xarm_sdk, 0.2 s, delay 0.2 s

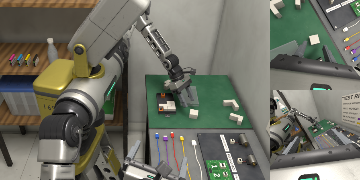R 319 -226 342, 4 98 -17, 99 -6 -12, 110. L 356 380 43, 53 -25 -81, -42 -91 1, 55. Base. Camera 375 -684 880, -21 77 -60, 96 26 1
right.set_servo_cartesian([319.4, -226.1, 341.9, -144.1, -77.9, 51.1])
right.set_gripper_position(850)
left.set_servo_cartesian([355.8, 380.1, 42.5, 179.6, -35.6, -24.7])
left.set_gripper_position(424)
base.move(0.0, 0.0, 0.0)

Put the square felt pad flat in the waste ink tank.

right.set_servo_cartesian([319.2, -226.1, 342.1, -144.1, -77.9, 51.1])
left.set_servo_cartesian([379.4, 374.3, 41.9, 180.1, -35.7, -11.1])
base.move(-0.1, 0.0, 0.0)
